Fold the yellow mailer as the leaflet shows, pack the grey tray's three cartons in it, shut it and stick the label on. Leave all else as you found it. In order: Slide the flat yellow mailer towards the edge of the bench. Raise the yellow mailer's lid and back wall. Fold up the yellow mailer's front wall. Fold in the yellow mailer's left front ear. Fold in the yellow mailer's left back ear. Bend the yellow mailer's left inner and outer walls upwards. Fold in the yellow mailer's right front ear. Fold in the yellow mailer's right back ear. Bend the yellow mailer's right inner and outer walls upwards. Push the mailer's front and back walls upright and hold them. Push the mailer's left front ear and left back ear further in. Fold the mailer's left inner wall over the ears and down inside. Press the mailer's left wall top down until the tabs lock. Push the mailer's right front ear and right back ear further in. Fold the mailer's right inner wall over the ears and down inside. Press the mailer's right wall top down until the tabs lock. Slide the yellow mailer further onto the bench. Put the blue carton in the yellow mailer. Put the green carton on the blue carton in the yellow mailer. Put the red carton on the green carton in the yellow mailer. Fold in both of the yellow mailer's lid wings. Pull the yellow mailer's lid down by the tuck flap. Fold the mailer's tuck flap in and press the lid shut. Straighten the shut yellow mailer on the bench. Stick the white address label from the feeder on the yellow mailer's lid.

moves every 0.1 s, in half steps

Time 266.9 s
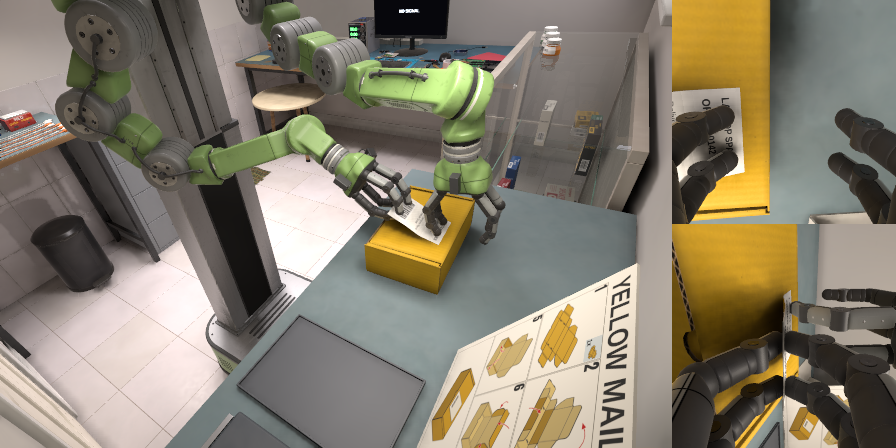C537 R522608402574547452540412475000t518494646i518506646m482506645r482495646e399588433 L550612387510599494586488450070t518543646i518457646m482457646r482542646e498551453

Rr500522487 L496526505
Rt500510496i500487494m500491497r500517491 Lm500500501
R504494499t500503499i500495498m500496499r500506497
R506494498t500499500i500501500m500499499r500499500 Li500498502m500499502
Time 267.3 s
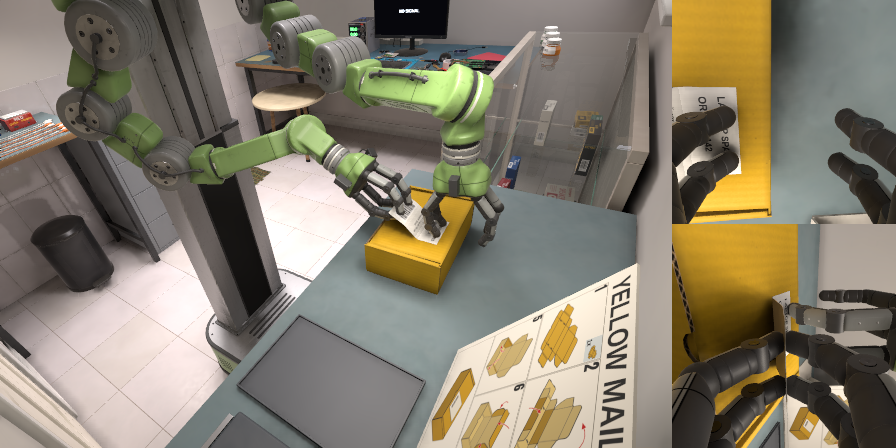C537 R523607402574547452540412475000t518495646i518507646m482507646r482495646e400588433 L549613387509599494586489450069t518543646i518458645m482458645r482542646e498550453

R504498499t500498500m500500499r500499500
Rt500498500i500502500m500501500r500498500
Rt500497500i500503500m500502500r500498500 Lm500498502
Rt500494500i500506500m500506500r500493500 Li500497502
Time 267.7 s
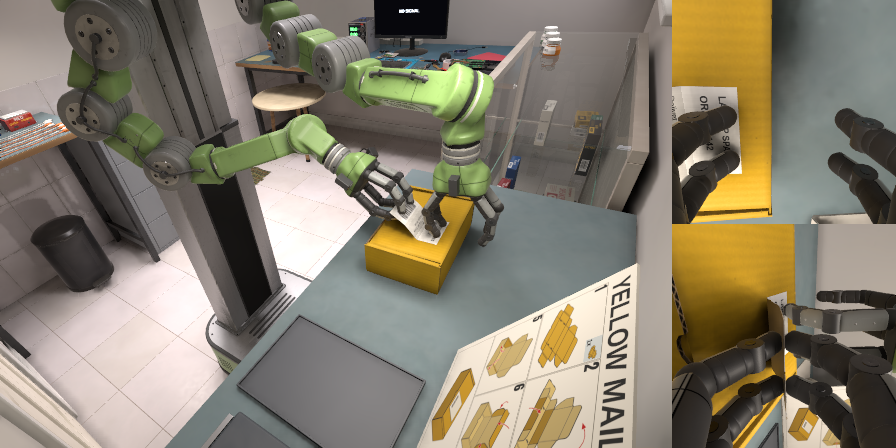C537 R523607402575547452539412475000t518492646i518508646m482508646r482493646e400588433 L549612387509599494586489450068t518543646i518459646m482458646r482542646e498550453

Rt500486500i500511500m500512500r500486500
Rt500484500i500511501m500512501r500483500 Li500496501m500497501
Rt500485499i500509500r500484499 Li500496501m500497501
Rt500491499r500489499
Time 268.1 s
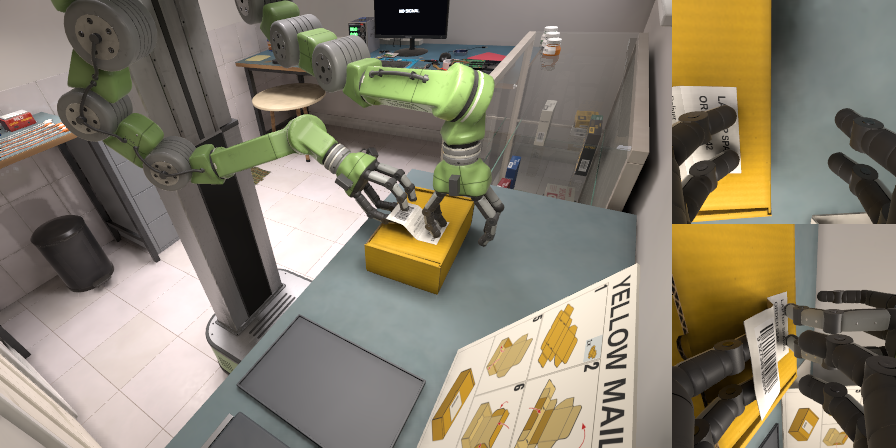C537 R523607402575547452539412475027t518476646i518519647m482519646r482477646e400588433 L549612387509599494586489450069t518543646i518458647m482458647r482542646e498550453

Ri500502500r500493499 Lm500497501
Rt500502500i500493498m500494498r500505499 Li500495501
Rt500510499i500485496m500486496r500516497 Lm500496501
Rt500516497i500479492m500480492r500524494
